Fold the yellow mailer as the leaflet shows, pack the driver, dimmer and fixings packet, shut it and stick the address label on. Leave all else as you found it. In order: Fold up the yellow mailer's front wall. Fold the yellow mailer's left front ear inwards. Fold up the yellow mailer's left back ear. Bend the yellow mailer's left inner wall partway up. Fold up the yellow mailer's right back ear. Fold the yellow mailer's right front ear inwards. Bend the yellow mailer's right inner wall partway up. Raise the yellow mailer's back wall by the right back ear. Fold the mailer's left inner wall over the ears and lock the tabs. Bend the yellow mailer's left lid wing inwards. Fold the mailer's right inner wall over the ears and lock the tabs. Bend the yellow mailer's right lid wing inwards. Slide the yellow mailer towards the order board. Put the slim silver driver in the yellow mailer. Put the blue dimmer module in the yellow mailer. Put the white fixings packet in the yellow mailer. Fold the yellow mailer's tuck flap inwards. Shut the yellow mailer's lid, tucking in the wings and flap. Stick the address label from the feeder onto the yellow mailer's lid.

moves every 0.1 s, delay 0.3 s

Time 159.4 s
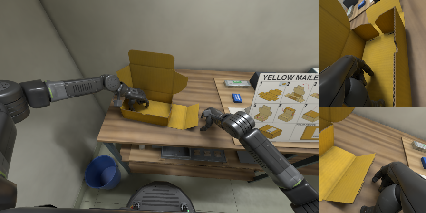C551 R555639341470595507521500598038t515510624i515583625m506543574r490540566l478539560e610613253 L475640364501600501405501469038t516490624i515418625m506457573r490460565l479461558e401564307 E502550

R490502505500500502500
R481502508501499503500
R478499508502497502500
R482496506503495500500
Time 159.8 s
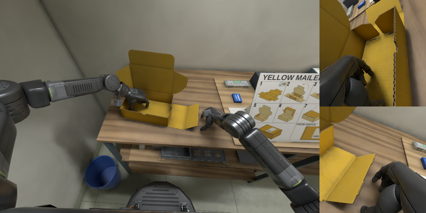C551 R554639341469595507521500598038t515510624i515583625m506543574r490540566l478539560e610613253 L475640364501600501405501469038t516490624i515418625m506457573r490460565l479461558e401564307 E502550

R484496506504494500500
R484499506505493500500
R484503506504492499500
R485504505504493499500i500501501
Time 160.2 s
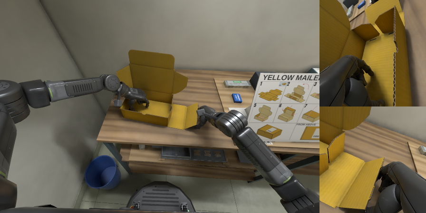C551 R547638343467594509517497599038t515510624i515583625m506543574r490540566l478539560e606616255 L475640364501600501405501469038t516490624i515418625m506457573r490460565l479461558e402564307 E502550

R488502504506495499500
R493499502509498499500
R496498500511500500500
R497498500511501500500i501499500
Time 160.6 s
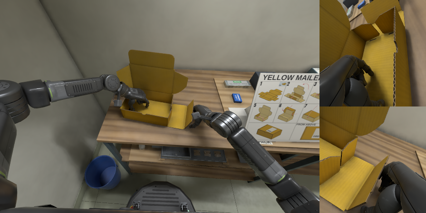C551 R541639345467594512507490599039t515510624i515584626m506543574r490540566l478539560e605617257 L475640364501600501405501469038t516490624i515418625m506457573r490460565l479461558e402564307 E502550

R496498500511502500500e496505483
R495498500511502500500
R494498500511502500500i501499500
R494498500512503500500
